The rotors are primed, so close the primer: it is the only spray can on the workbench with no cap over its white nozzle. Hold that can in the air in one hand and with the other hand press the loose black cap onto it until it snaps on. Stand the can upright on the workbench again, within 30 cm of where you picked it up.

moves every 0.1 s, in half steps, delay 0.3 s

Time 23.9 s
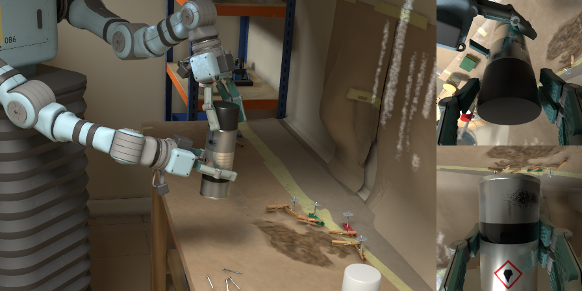C520 R507628568584535541455501590064e404595565 L508599567529592474551508586080e451570621

L496510501
L498502500
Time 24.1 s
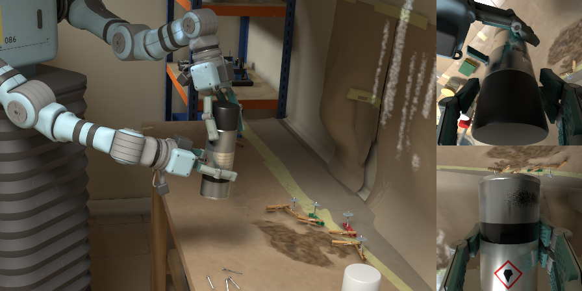C520 R507628568584535542455501590064e404595565 L507606567526593476551508586080e451570621

hold
L498498502500500500474
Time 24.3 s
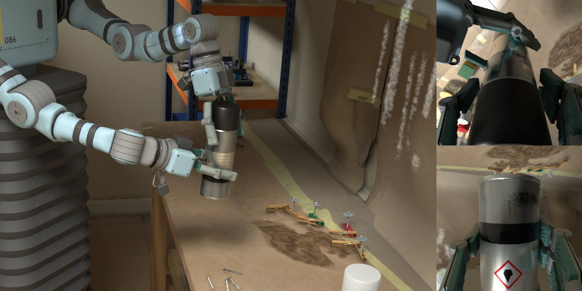C520 R507628568584535542455501590064e404595565 L507608567525594476551508586080e451570621

hold
L498500500
